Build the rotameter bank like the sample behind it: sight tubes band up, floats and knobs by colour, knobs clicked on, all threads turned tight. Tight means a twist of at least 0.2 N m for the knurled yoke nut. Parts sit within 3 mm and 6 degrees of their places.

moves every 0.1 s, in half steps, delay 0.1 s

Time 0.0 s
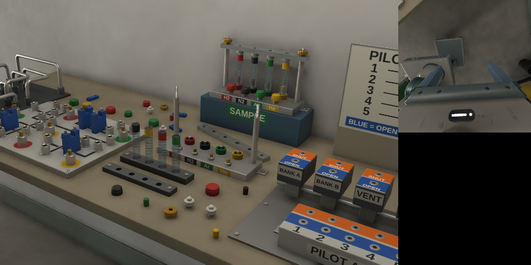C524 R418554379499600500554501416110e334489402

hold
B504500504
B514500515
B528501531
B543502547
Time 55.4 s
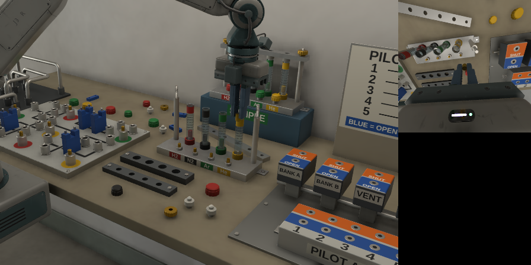C524 R527594483499600499581500442011e443514477

R511510543
R504514518
hold
R498500500
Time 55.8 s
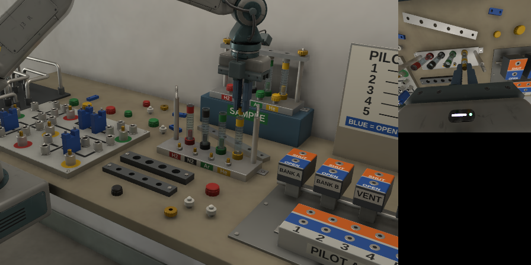C524 R529595494499600499584500445011e445517481

hold
hold
R500506500
R500512500
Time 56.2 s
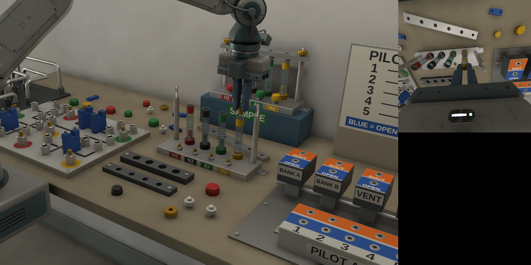C524 R529595494499600500584500445011e445517481

R500518500
R500516500
hold
R500502500
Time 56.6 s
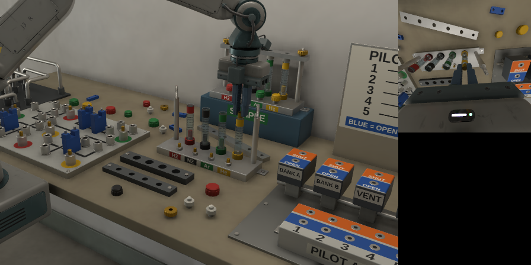C524 R529598494499600500584500445011e445518482

hold
hold
R500500500498500500509
hold
hold
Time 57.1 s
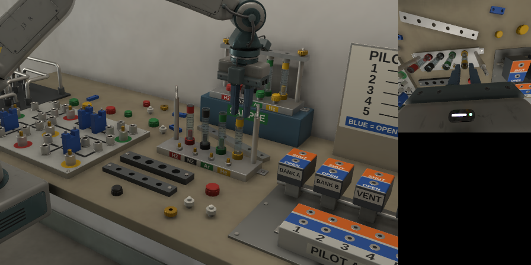C524 R529598494499600499584500445020e445518482

hold
R500488500
R502468502502500500500
R516460512504502498500
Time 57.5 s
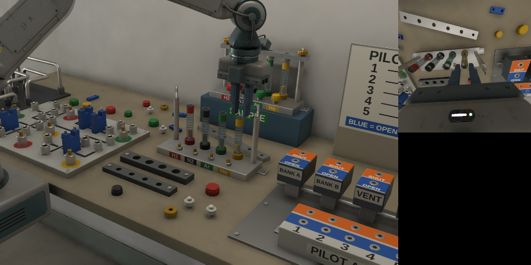C524 R529597494499600499584500445020e445518482

R538472530509506495500
R561504537511510493500
R578536525513512490500
R584556498515512488517
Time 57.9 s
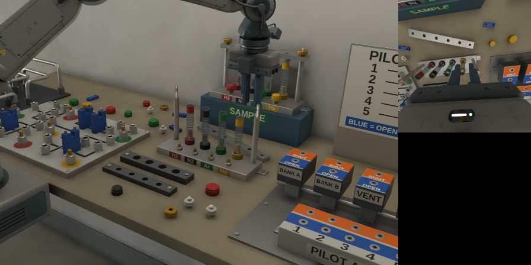C524 R536592499502600504582500442020e449521482

R584562476515512488500
R580562460515512488500
R577564454514514486500
R569570455513512488500
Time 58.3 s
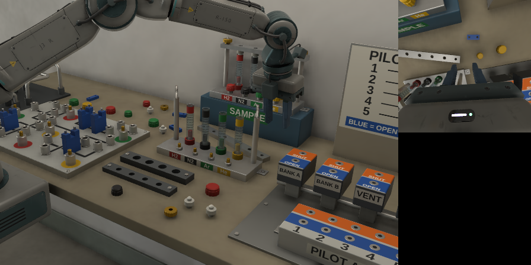C524 R554606495511598514576500435037e460534478

R556578463509506491500
R537576473
R519562488
R505538495
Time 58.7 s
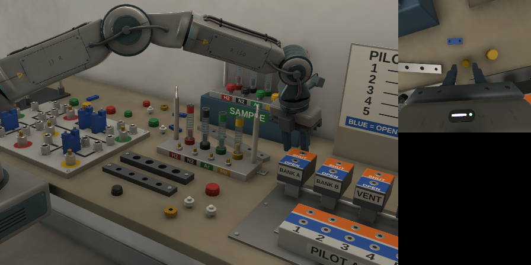C524 R564619489516597518573501432037e468545471

R500518498
R500504498500502500500
hold
hold
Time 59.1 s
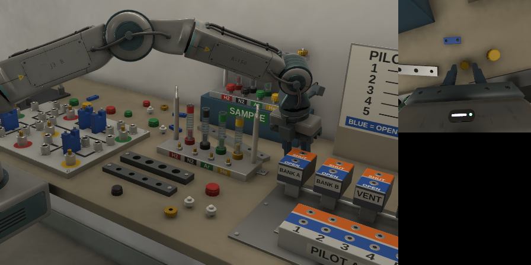C524 R565624488517597518573500432037e469548471

R498510500
R500518500
R500522502
R500518502
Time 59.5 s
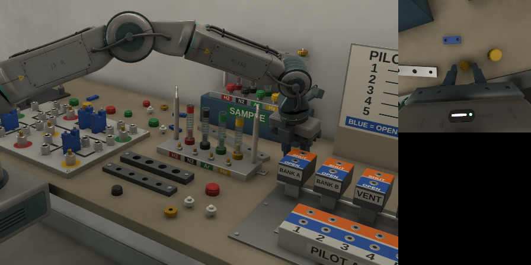C524 R565626488517597518573500431037e469548471

R500512502
hold
R500500500
R498498498500500500463
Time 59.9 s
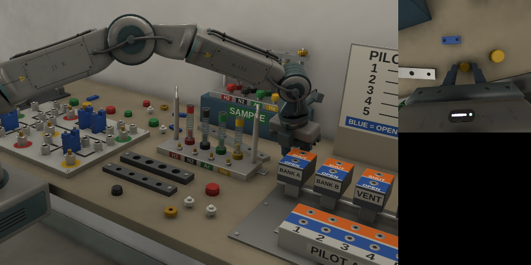C524 R565629489517597518573500431037e470550472

hold
R500500500
hold
hold
hold
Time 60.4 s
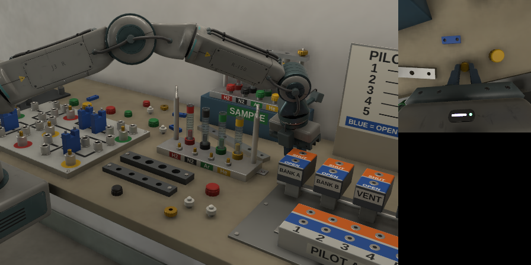C524 R565628488517597518573500431021e470549471

R500478500
R498454498
R495422495e486468502
R491406489
R483398478500498500500
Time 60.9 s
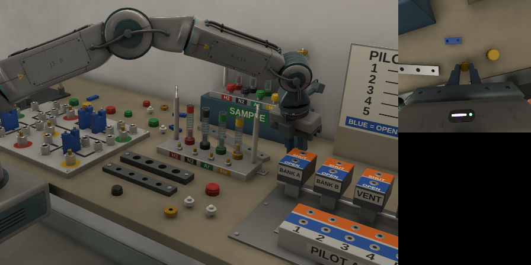C524 R564620488517597518573500431021e468546471

R471406461500496500500
R455432441500494500500
R439460429500490500500
R423484433500488500500
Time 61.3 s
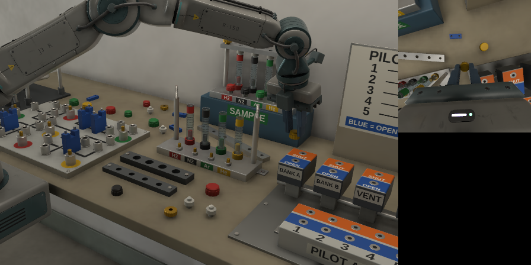C524 R559602481517597519574500433021e462533468

R411496450500488502500
R404502489498488502500
R404504526498488500500
R410512555498488500500
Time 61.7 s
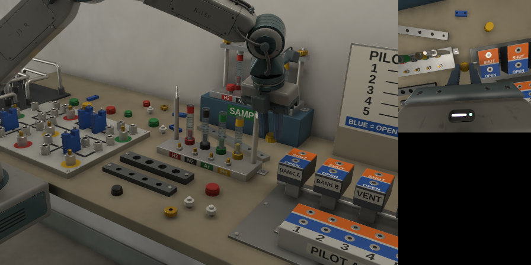C524 R545600471515597521579501438021e450517463

R419526562500490502500
R438554554500492502500
R456574540e497502523
R476572521
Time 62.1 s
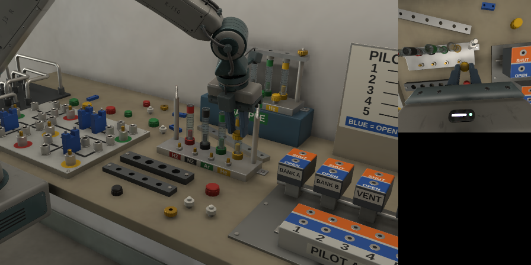C524 R526606482514597521584500445021e440509467

R491554509
R498528500
R500510498
hold
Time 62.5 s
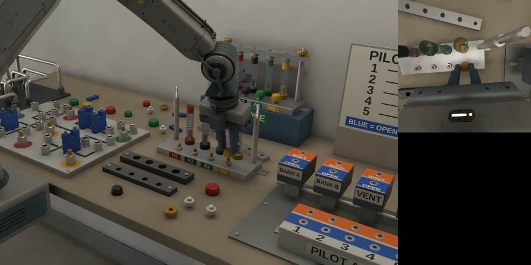C524 R523617484513597521584500446021e442511469

hold
hold
R502506500
R500514500
R500520500
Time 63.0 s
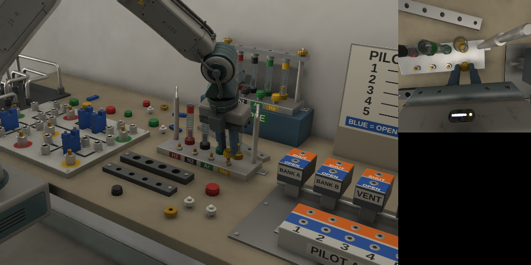C524 R523618484513597521584500446021e442511469

R500520500
R500520500
R500520500
R500522500
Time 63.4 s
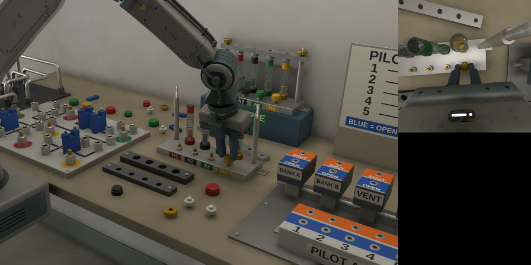C524 R523621484513597521584500445021e444512469

R500528500
hold
R500530500
hold
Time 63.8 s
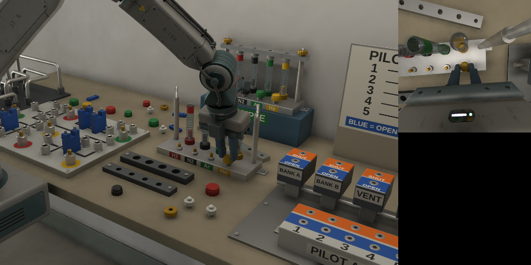C524 R523621484514596522584500446021e444513468

hold
R500520500
R500512500
R500504500
R500496500
hold
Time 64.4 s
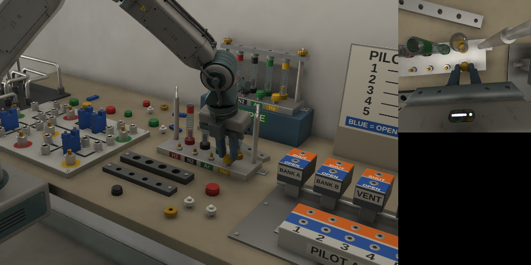C524 R523621484514597522584500446021e444513469

hold
R500496500500500500512
hold
hold
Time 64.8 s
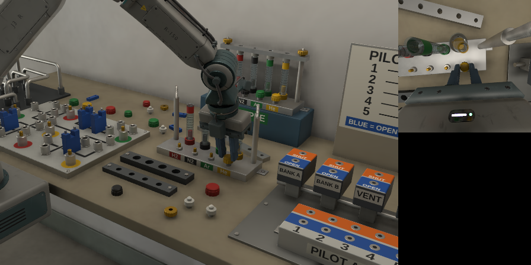C524 R523621484513597521584501445033e444513469

hold
R500496500
R498478498
R490456497500498500500
R462446486500488500500
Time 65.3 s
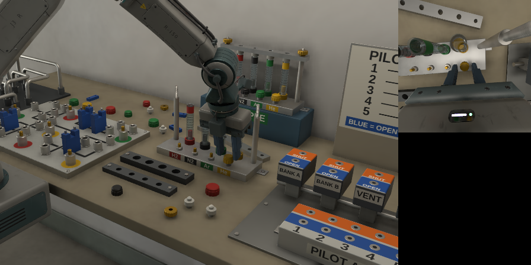C524 R523619484513597521584501446033e443512469

R430450472498472500500
R406468459496444500500
R394486456494420503504
R388502455494414503500
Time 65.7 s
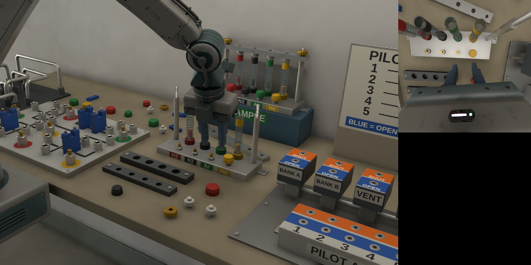C524 R511610479509597522593500463033e433503464

R386508453494420503500
R383508452496426500500
R385510451496426500500
R389512451496416498500
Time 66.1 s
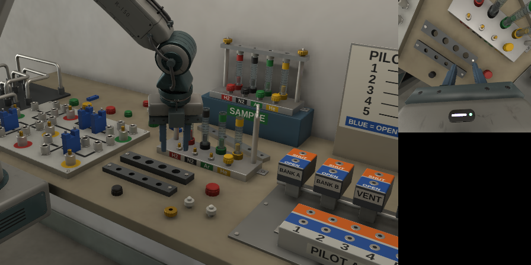C524 R488610470496598520598500518037e423497456

R394518452494412499500
R404532457496430498500
R419548463496458500500
R449554476498480500500
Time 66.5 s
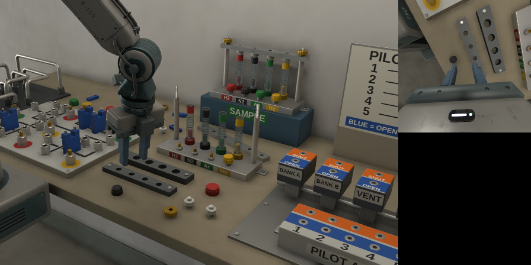C524 R467614461488598513574500567037e413493453

R476550489
R494532497
hold
hold
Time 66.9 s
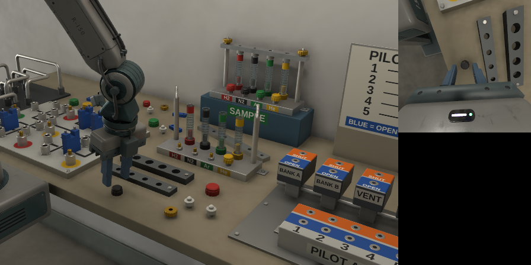C524 R460624457487598512568501573037e416494452

hold
hold
R500510500
R500520500
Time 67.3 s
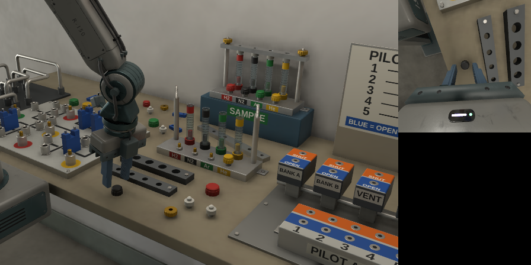C524 R460624457487598511568501573037e417494452

R500524500
R502520500
R500512500
hold
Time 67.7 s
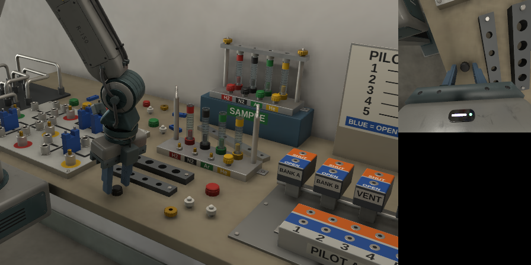C524 R460628457486598511568501573037e420496452

hold
R500500500500500500463
hold
hold
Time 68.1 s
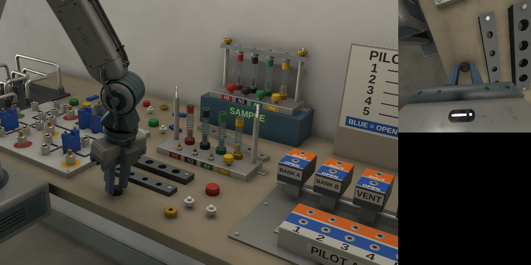C524 R460628457486598511568501573022e421496452

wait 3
R502480504
R509458509500502500500
R525442525500508500500
R543442543500520500500
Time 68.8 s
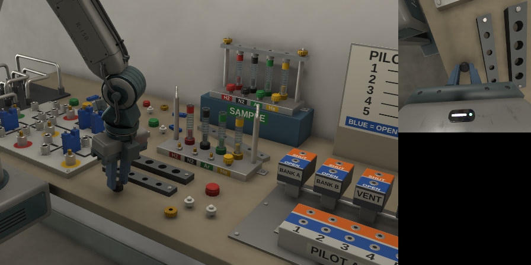C524 R461625458487598511569501573021e418495452

R559450557500550500500
R566462565500580500500
R571472568502588500500
R577478573502584500500
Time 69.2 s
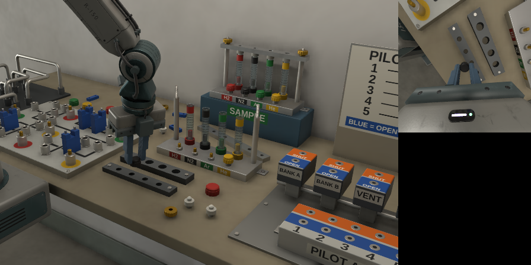C524 R471614468491599514588501548021e415494455

R582480575502578500500
R582480575500580500500
R577484571500588500500
R572492566500590498500
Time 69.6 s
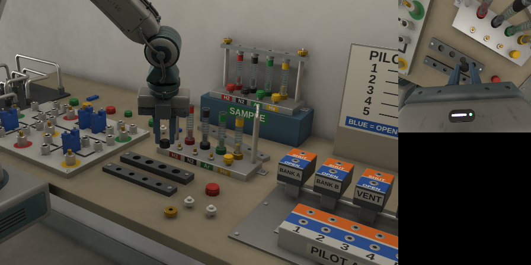C524 R487610483500599517600501493021e420496462

R566512561500570498500
R559530553500542498500
R539542536500518500500e539530538
R516540516e527522523
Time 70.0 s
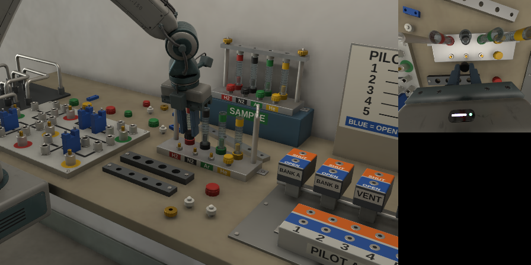C524 R501612495508599514585500448021e427501472

R502526502e513510508
Re504502502
hold
hold
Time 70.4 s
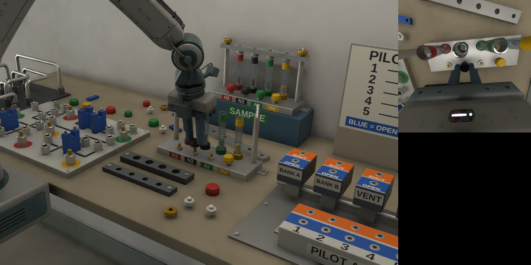C524 R503617497509599514584500445021e431504475

R500508500
R502516500502500500500
R500520500
R500518500
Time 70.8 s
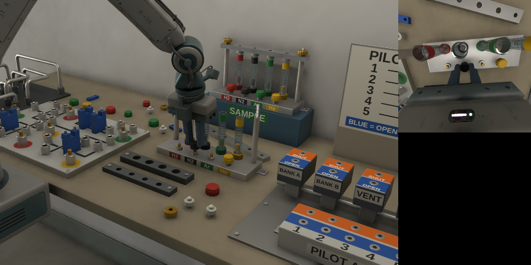C524 R503620497509599514584500446021e432505475

R500518500
R500520500
R500524498
R500530500
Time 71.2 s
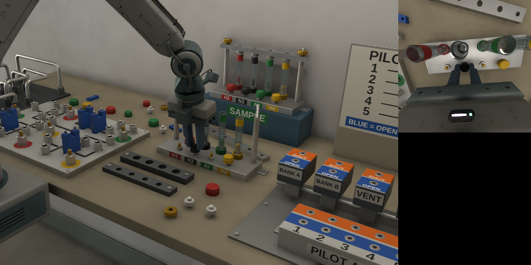C524 R503621497509598515584500445021e433506475

R500530500
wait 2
R500520500
R500512500
R498504500
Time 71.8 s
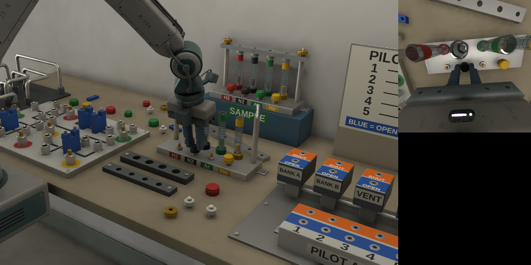C524 R503621497510598515584500446021e433506475

R500496500
hold
hold
R500496500500500500512
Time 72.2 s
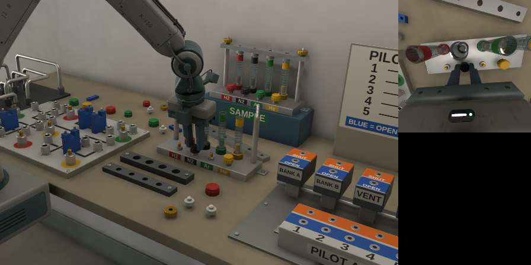C524 R503621497509599514584500446021e433506475

hold
hold
hold
R500496500
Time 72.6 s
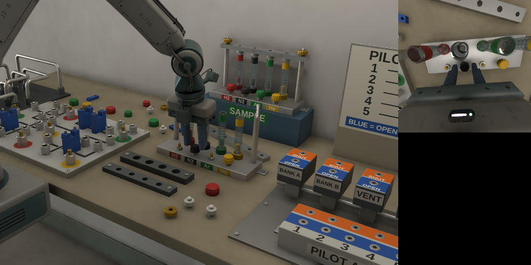C524 R503621497509599514584500446033e433506475

R498478500
R496456502
R481430510
R462418521500500500504
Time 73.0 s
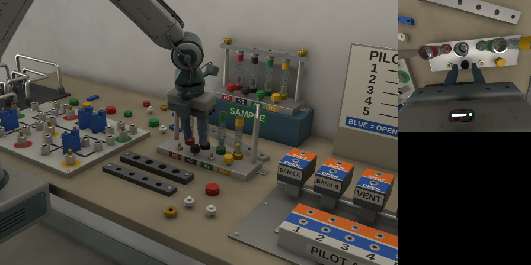C524 R502615498509599514584500445033e430504474

R434436538
R414468553
R410492569
R417500579
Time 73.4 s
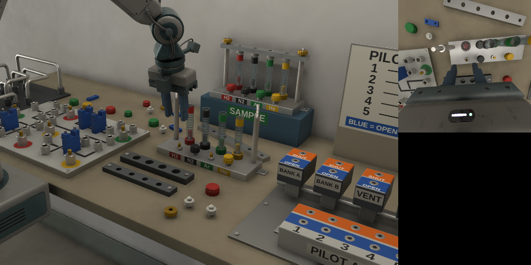C524 R489604506509599514584500445037e417497473

R426506587
R433508595
R440506602
R444504603
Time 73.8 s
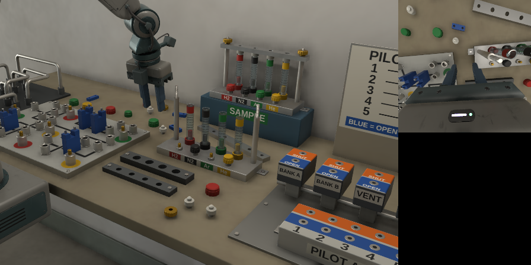C524 R474605524509599514584500445037e410495476

R448506605
R448506605
R448506605
R450506603
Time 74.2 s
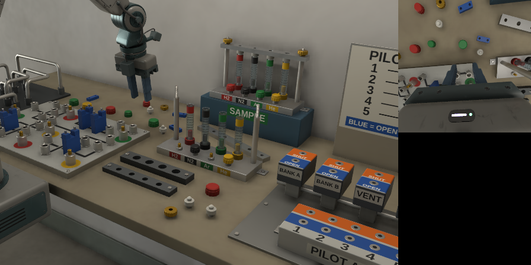C524 R465606542509599513584500445037e407497485

R450514603
R453528598
R460554583
R469574564
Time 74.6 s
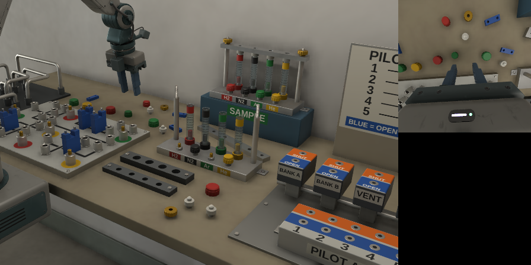C524 R454610565510599513584499445037e406502496

R482572536
R492558515
R498530502
R500512500
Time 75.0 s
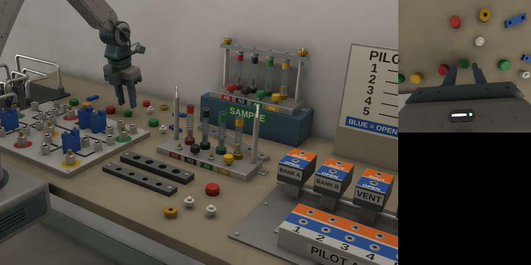C524 R450624571510599513584499445037e407509506

hold
hold
hold
R500508498
R500518498
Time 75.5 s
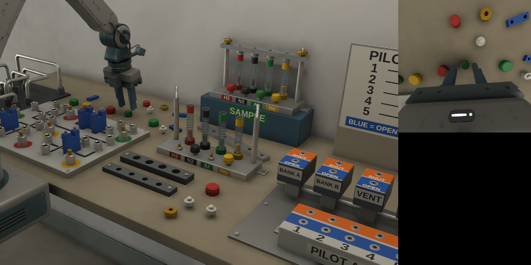C524 R450624571510599514584499445037e408510507

R502524498
R502520500
hold
hold
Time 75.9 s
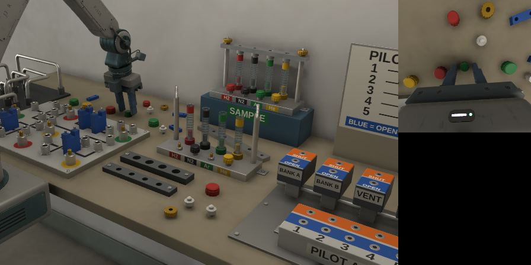C524 R450628571510599514584499445037e409511509

R500500500
R500500500500500500463
hold
hold
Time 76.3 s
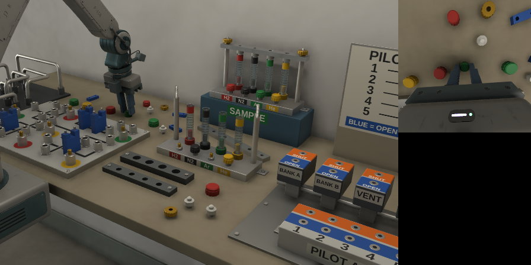C524 R450629571510599514584499445023e409512509

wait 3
R502478498
R505452491
R512428468
R521424443
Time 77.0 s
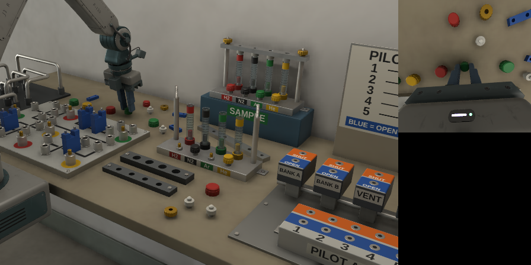C524 R450626571510599514584499445021e408510507

R533438420
R537460405
R540480396
R541490392
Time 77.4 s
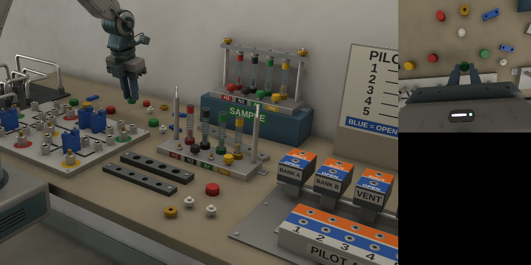C524 R456612556509599514584500445021e407501493

R543494392
R543494392
R541492392
R541492392
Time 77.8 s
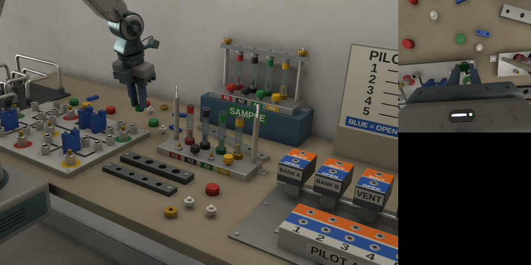C524 R465610535509599514584500445021e408497481

R544492394
R550494395
R557494401
R567494407
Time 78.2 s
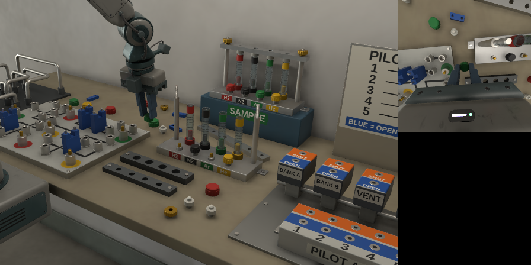C524 R473609513509599514584500445021e409494472

R581492420e536510494
R591494433
R601496452
R607502465
